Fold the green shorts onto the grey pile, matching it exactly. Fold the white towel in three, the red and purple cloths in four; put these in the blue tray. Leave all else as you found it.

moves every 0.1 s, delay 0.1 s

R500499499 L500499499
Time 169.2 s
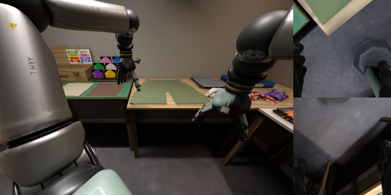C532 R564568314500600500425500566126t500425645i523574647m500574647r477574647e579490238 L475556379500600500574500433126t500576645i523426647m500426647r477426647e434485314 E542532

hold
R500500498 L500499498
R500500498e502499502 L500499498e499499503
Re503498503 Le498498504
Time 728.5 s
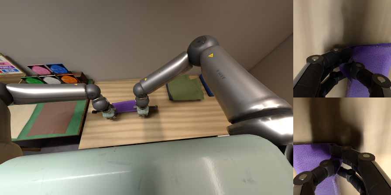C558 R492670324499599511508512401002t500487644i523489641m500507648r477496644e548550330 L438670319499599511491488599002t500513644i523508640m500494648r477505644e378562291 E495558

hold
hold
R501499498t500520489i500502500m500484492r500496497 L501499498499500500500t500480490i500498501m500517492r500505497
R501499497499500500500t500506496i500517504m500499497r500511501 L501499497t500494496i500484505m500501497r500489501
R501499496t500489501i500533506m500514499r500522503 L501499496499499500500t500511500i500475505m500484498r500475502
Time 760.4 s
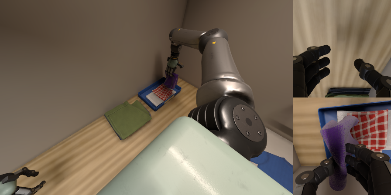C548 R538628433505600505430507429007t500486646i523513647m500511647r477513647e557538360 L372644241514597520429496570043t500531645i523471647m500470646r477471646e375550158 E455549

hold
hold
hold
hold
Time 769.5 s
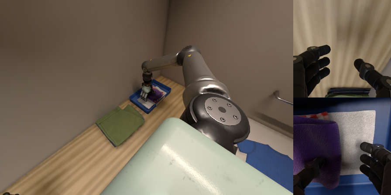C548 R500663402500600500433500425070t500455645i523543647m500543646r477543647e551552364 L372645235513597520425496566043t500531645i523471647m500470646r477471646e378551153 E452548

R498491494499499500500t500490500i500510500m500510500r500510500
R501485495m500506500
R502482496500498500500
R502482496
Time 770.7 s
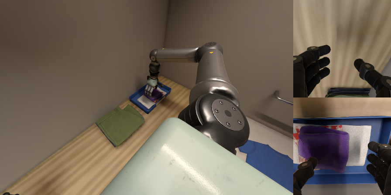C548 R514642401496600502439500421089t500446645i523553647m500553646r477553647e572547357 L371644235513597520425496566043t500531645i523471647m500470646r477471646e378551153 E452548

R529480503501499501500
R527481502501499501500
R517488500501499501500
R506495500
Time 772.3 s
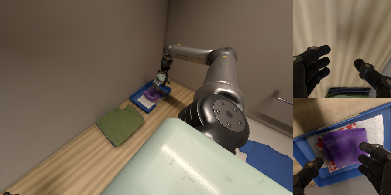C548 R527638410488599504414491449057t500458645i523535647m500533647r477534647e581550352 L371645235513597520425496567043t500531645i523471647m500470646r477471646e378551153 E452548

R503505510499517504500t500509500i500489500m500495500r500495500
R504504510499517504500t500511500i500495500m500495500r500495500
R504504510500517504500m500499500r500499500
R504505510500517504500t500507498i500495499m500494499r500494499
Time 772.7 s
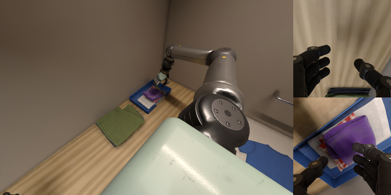C548 R528641415483598506405485473040t500468646i523526647m500526647r477527647e581550352 L371645235513597520425496567043t500531645i523471647m500470646r477471646e378551153 E452548

R503505510499517505500t500502499i500498499m500499500r500498499
R502506508499516505500t500504500i500499500m500499500r500498500
R501507508499515506500t500507499i500497500m500498500r500497500
R501508507499514506500t500500501i500501500m500501500r500500501
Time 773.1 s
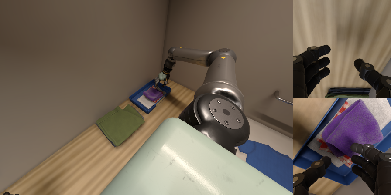C548 R529644419477597509403478497033t500473645i523524647m500524646r477524646e581551352 L371645235513597520425496566043t500531645i523471647m500470646r477471646e378551153 E452548

R501508507499514506500t500501500i500499500m500499500r500499500
R501507507500515505500i500502500m500501500r500501500
R501507508500515505500i500501500r500501500
R501507507499515506500
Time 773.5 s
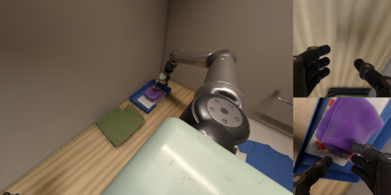C548 R529648423472595513406470519033t500474645i523524646m500524646r477524647e582552352 L371645235513597520425496566043t500531645i523471647m500470646r477471646e378551153 E452548

R501507507499515506500
R501507507500514506500
R500507508500514506500
R501507507499515506500
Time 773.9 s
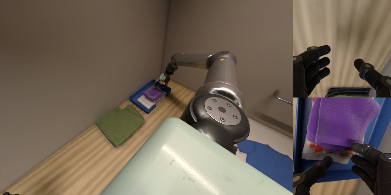C548 R529651427467593518416462539033t500474645i523524647m500524646r477524647e582553351 L371645235513597520425496567043t500531645i523471647m500470646r477471646e378551153 E452548

R500505505499512505500
R500502502
hold
hold
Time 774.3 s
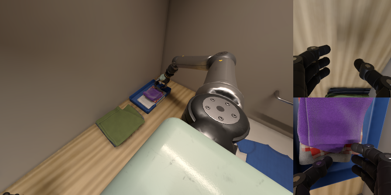C548 R529653429465591521422459548033t500474645i523524647m500524646r477524647e582554351 L371645235513597520425496566043t500531645i523471647m500470646r477471646e378551153 E452548

hold
hold
hold
R500498498
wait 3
R498503501
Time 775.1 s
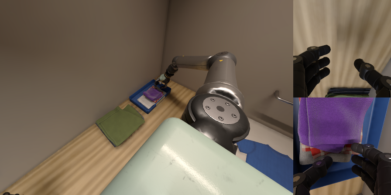C548 R529653429465591521422459548033t500474645i523524647m500524646r477524647e583554351 L371645235513597520425496567043t500531645i523471647m500470646r477471646e378551153 E452548

R496508503
R495510503
R495509504
R496509504501501500500
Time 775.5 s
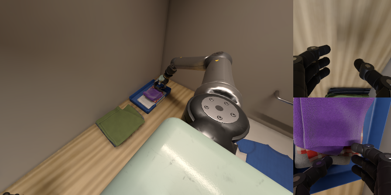C548 R527657430465591521422460548033t500474645i523524647m500524646r477524647e579555353 L371645235513597520425496566043t500531645i523471647m500470646r477471646e378551153 E452548

R496508503
R496509503
R496508503
R497507502
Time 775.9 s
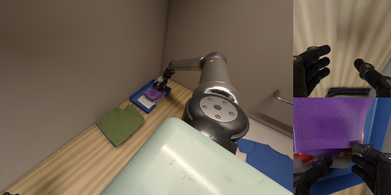C548 R524661432465591522423459548033t500474645i523524647m500524646r477524647e575556355 L371645235513597520425496567043t500531645i523471647m500470646r477471646e378551153 E452548

R499504501
R500503500
R500503499
R499503499
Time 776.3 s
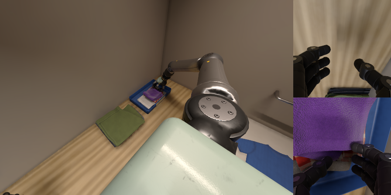C548 R524664433465591522423459548033t500474645i523524647m500524646r477524647e573557356 L371645235513597520425496567043t500531645i523471647m500470646r477471646e378551153 E452548

R499503500
hold
hold
hold
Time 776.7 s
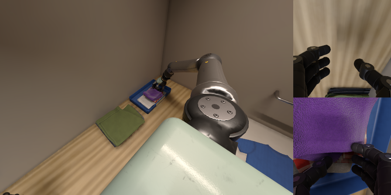C548 R524665433465591522423459548033t500474645i523524647m500524646r477524647e573558356 L371645235513597520425496566043t500531645i523471647m500470646r477471646e378551153 E452548

R500499499500499500500
R501500498
hold
hold
hold
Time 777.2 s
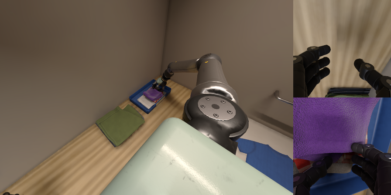C548 R524665433465591521422459548033t500474645i523524647m500524646r477524647e573558356 L371645235513597520425496567043t500531645i523471647m500470646r477471646e378551153 E452548

R500499499
R500500500
hold
R499500499
hold
R500499499
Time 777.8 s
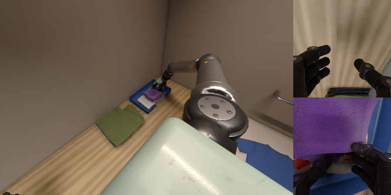C548 R524666433465591521422459548033t500474645i523524647m500524646r477524647e572558357 L371645235513597520425496567043t500531645i523471647m500470646r477471646e378551153 E452548

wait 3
R500500499
hold
R501500498
hold
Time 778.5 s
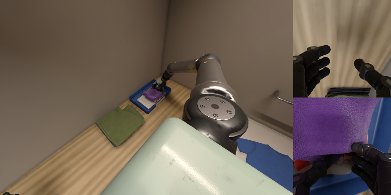C548 R524666433465591521422459548033t500474645i523524647m500524646r477524647e572558357 L371645235513597520425496567043t500531645i523471647m500470646r477471646e378551153 E452548

hold
R500499499
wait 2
R500499499500501499500
R501500499
R500500499
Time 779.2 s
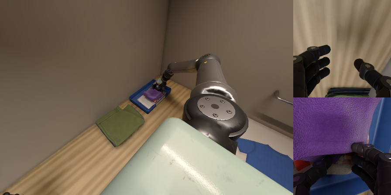C548 R524666433466592521422460549033t500474645i523524647m500524646r477524647e572559357 L371645235513597520425496566043t500531645i523471647m500470646r477471646e378551153 E452548

R500500499
hold
hold
hold
R501500499500500501500
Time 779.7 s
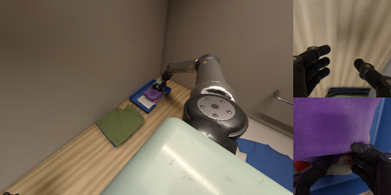C548 R524667433466592521422460549033t500474645i523524646m500524646r477524647e571559357 L371645235513597520425496567043t500531645i523471647m500470646r477471646e378551153 E452548

R501501499500499501500
hold
Rt500500501
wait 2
R501498499502505502500t500499500
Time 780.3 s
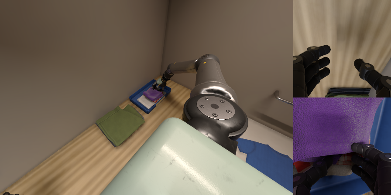C548 R524667433465591521422459548032t500474645i523524646m500524646r477524647e571559357 L371645235513597520425496566043t500531645i523471647m500470646r477471646e378551153 E452548

R501498500503509503500
R501498500503510503500
R501498500502510503500
R501499500502511503500
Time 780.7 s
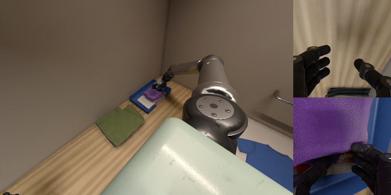C548 R524667434465589529431455557033t500474645i523524646m500524646r477524647e576559355 L371645235513597520425496567043t500531645i523471647m500470646r477471646e378551153 E452548

R500499500503511503500
R501498500503510502500
R501498500503510502500
R499499501502506502500
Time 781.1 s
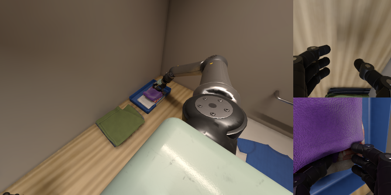C548 R525667434468587538443450565033t500473645i523524646m500524646r477524647e578558353 L371645235513597520425496567043t500531645i523471647m500470646r477471646e378551153 E452548

R497499502
R496499503
R495499502
R495499502t500501500
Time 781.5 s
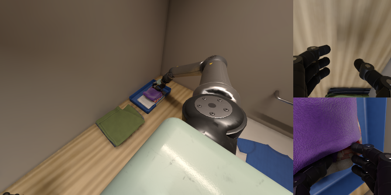C548 R523667436467586539444449566033t500473645i523524646m500524646r477524647e577559354 L371645235513597520425496567043t500531645i523471647m500470646r477471646e378551153 E452548

R496499502
R496499502
R496499502
R496499503
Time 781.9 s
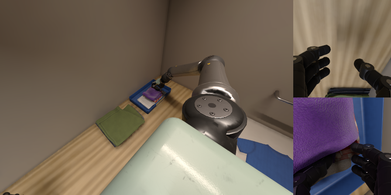C548 R521667437467586539444449566033t500474645i523524646m500524646r477524647e575559355 L371645235513597520425496567043t500531645i523471647m500470646r477471646e378551153 E452548

R496499503
R496498502
R496498502
Rt500500499
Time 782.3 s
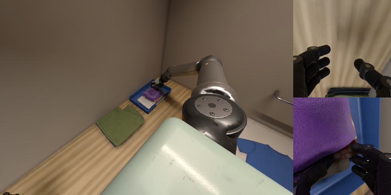C548 R519666438467586539444449566033t500474645i523524646m500524646r477524647e574560356 L371645235513597520425496567043t500531645i523471647m500470646r477471646e378551153 E452548

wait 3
R500499499
hold
Rt500500501
R500497499
R501492499
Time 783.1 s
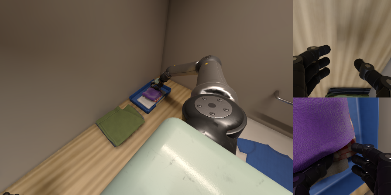C548 R519666439467586539444449566033t500474645i523524646m500524646r477524647e573560356 L371645235513597520425496566043t500531645i523471647m500470646r477471646e378551153 E452548

R501486500
R501484500499501500500
R500484499
R500484499
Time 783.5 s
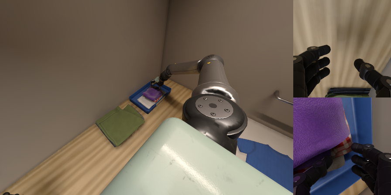C548 R519661439468586538445450566033t500474645i523524646m500524646r477524647e576558355 L371645235513597520425496567043t500531645i523471647m500470646r477471646e378551153 E452548

R501484499
R501484500
R500486500
R500492499
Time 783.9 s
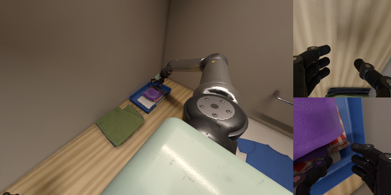C548 R520655439468586538445450566033t500474645i523524646m500524646r477524647e578556354 L371645235513597520425496567043t500531645i523471647m500470646r477471646e378551153 E452548

hold
hold
R501496494500493497500i500501500m500501500r500501500
R502494489500486495500t500496500i500504500m500504500r500504500
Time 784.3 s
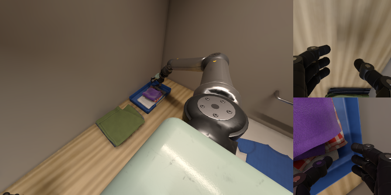C548 R520654439468587538444450566033t500474645i523524646m500524646r477524647e578556354 L371645235513597520425496567043t500531645i523471647m500470646r477471646e378551153 E452548

R502492487501483495500t500493500i500508500m500508500r500508500
R502492487501483494500t500490500i500510500m500510500r500510500
R502492487501484494500t500488500i500511500m500511500r500512500
R502493487501484494500t500487500i500512500m500512500r500512500
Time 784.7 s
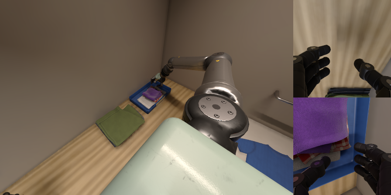C548 R520651434467589531425455549048t500467645i523532647m500532646r477532647e581555352 L371645235513597520425496567043t500531645i523471647m500470646r477471646e378551153 E452548

R502493487500484494500t500487500i500512500m500512500r500512500
R502492487500484495500t500487500i500512500m500512500r500512500
R502492487501483495500t500487500i500512500m500512500r500512500
R502493487501483494500t500487500i500512500m500512500r500512500
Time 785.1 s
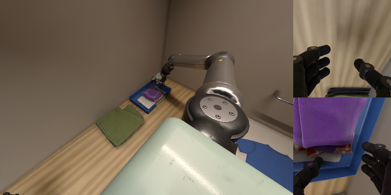C548 R521648428468591524412461528076t500453645i523546647m500546647r477546647e582554351 L371645235513597520425496566043t500531645i523471647m500470646r477471646e378551153 E452548

R501492488500484494500t500489500i500510500m500510500r500510500
R501492488500484494500
R502493487501484494500
R502493487501484494500
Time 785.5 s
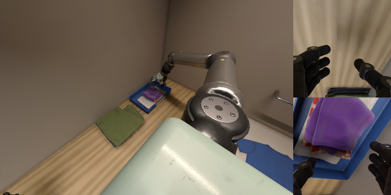C548 R522645423471594517405470505098t500442646i523557647m500557647r477557647e582553351 L371645235513597520425496567043t500531645i523471647m500470646r477471646e378551153 E452548

R502492487501484494500
R501492487500484495500
R501493487500483495500
R501493487501483494500
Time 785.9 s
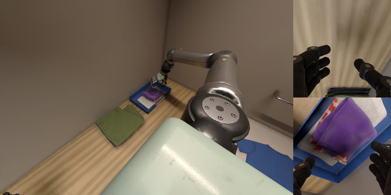C548 R523643418475596512405477481099t500441646i523558647m500558647r477558647e582552351 L371645235513597520425496567043t500531645i523471647m500470646r477471646e378551153 E452548

R501492487501484494500
R502492487500484494500
R502493487500484494500e497495502
R501493487501484494500
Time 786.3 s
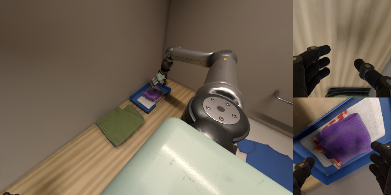C548 R523640413481598508411486457099t500441646i523558647m500558647r477558647e582551352 L371645235513597520425496566043t500531645i523471647m500470646r477471646e378550153 E452548

R501492487501484494500
R502493487500484494500
R501493487500483495500
R501493487501484495500
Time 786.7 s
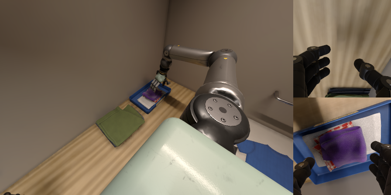C548 R524638407488599505423494436099t500441646i523558647m500558647r477558647e582551352 L371645235513597520425496567043t500531645i523471647m500470646r477471646e378551153 E452548

R502492487501484494500
R502493488501485495500
R501495492500491497500
hold
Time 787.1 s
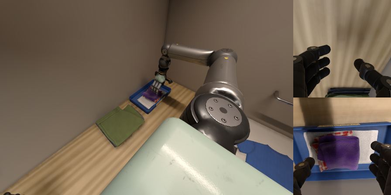C548 R525635402494600505439500420099t500441646i523558647m500558647r477558647e582551352 L371645235513597520425496567043t500531645i523471647m500470646r477471646e378551153 E452548

hold
R500500499500500500500
R500500500500501500500t500502500i500499500m500498500
R501503503500507500500t500506500i500496500m500495500r500496500
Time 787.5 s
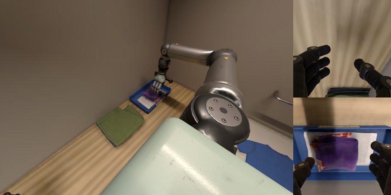C548 R525635402495600504440500420099t500441646i523558647m500558647r477558647e582551352 L371645235513597520425496566043t500531645i523471647m500470646r477471646e378551153 E452548

R502506507500514500500t500509500i500492500m500492500r500493500
R503507509500518500500t500510500i500490500m500490500r500490500
R503506510500518500500t500508500i500489500m500489500r500489500
R503506510499518500500t500506500i500489500m500488500r500489500
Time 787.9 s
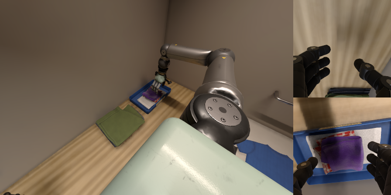C548 R526638406496600505425500434082t500449646i523549647m500549647r477550647e579551353 L371645235513597520425496566043t500531645i523471647m500470646r477471646e378551153 E452548

R503507510499518500500t500505500i500488500m500488500r500489500
R503507510500518500500t500506500i500488500m500488500r500489500
R503507509500518500500t500507499i500488500m500488500r500489500
R503506509500518500500t500508500i500488500m500488500r500488500
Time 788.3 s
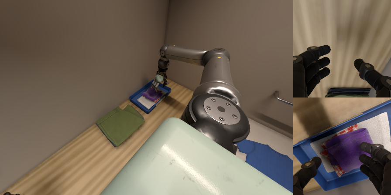C548 R527641410497600504410499457063t500455646i523536647m500535647r477537647e576552355 L371645235513597520425496567043t500531645i523471647m500470646r477471646e378551153 E452548

R503506510500518500500t500509500i500495500m500495500r500489500
R503507510500518500500t500510500i500495500m500495500r500494500
R502507510500518500500t500511500i500496500m500497500r500496500
R502506509500518500500t500505500i500499500m500499500
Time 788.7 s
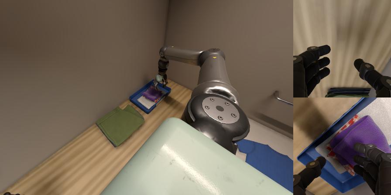C548 R528645415498600504401499483045t500464645i523527647m500527647r477526647e572553357 L371645235513597520425496567043t500531645i523471647m500470646r477471646e378551153 E452548

R503506509500518500500t500507498i500494499m500495499r500494499
R503507510500518500500t500502500i500499500m500499500r500499500
R503507510500518500500t500505500
R502506510500518501500t500506499i500498499m500498500r500498499
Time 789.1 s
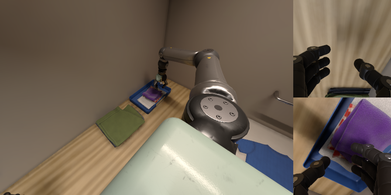C548 R529648420499600503401499511036t500470645i523524647m500524646r477523647e567555359 L371645235513597520425496566043t500531645i523471647m500470646r477471646e378551153 E452548

R503506509500518500500t500513496i500494498m500494498r500494498e486501505
R503506509500518500500t500502500i500501500m500501500r500501500
R503506510500518500500
R503507509499518500500
